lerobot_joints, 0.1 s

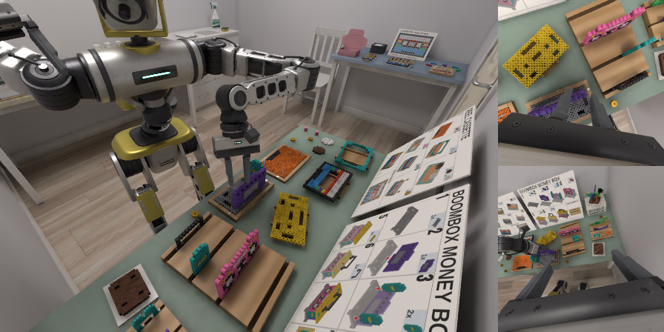R joints 59 144 -7 137 -27 61 9, 248 -255 1196, 64 23 -73, 26 -96 -8, 110. L joints 86 35 -88 124 -111 83 68, 393 62 911, 31 -14 -94, -38 -93 2, 33. Torso joints 366. Base. Camera 749 -209 1325, -59 50 -64, 63 77 3
{"right_j1.pos": 58.6, "right_j2.pos": 143.9, "right_j3.pos": -6.9, "right_j4.pos": 137.2, "right_j5.pos": -26.7, "right_j6.pos": 61.0, "right_j7.pos": 9.1, "right_grip.pos": 100, "left_j1.pos": 85.6, "left_j2.pos": 35.4, "left_j3.pos": -88.2, "left_j4.pos": 124.4, "left_j5.pos": -111.3, "left_j6.pos": 82.9, "left_j7.pos": 67.8, "left_grip.pos": 30, "t1.pos": 366.4, "forward.pos": 0.0, "left.pos": 0.0, "turn_left.pos": 0.0}

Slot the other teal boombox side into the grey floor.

{"right_j1.pos": 58.6, "right_j2.pos": 143.9, "right_j3.pos": -6.9, "right_j4.pos": 137.2, "right_j5.pos": -26.7, "right_j6.pos": 61.0, "right_j7.pos": 9.1, "right_grip.pos": 100, "left_j1.pos": 85.4, "left_j2.pos": 30.6, "left_j3.pos": -88.0, "left_j4.pos": 118.1, "left_j5.pos": -110.6, "left_j6.pos": 79.6, "left_j7.pos": 57.8, "left_grip.pos": 30, "t1.pos": 366.3, "forward.pos": -0.2, "left.pos": -0.1, "turn_left.pos": 0.0}
